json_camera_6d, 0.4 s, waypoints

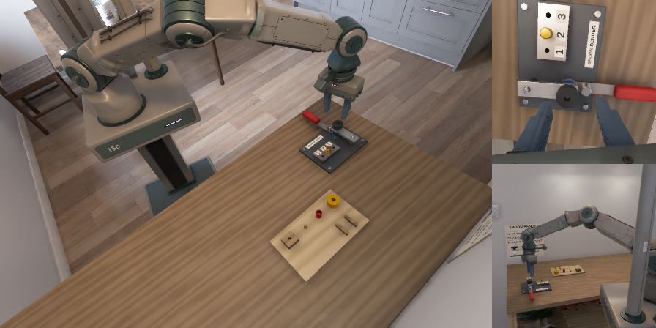R 266 -157 778, 16 60 78, -74 -45 50, 46. Camera 675, -16 -60 -79
{"arm": {"position": [0.266, -0.157, 0.778], "rotation": [-0.655, 0.658, -0.372, -0.739, -0.454, 0.498], "gripper": 0.046}}

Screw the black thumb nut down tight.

{"arm": {"position": [0.244, -0.176, 0.756], "rotation": [-0.655, 0.657, -0.374, -0.740, -0.455, 0.495], "gripper": 0.046}}
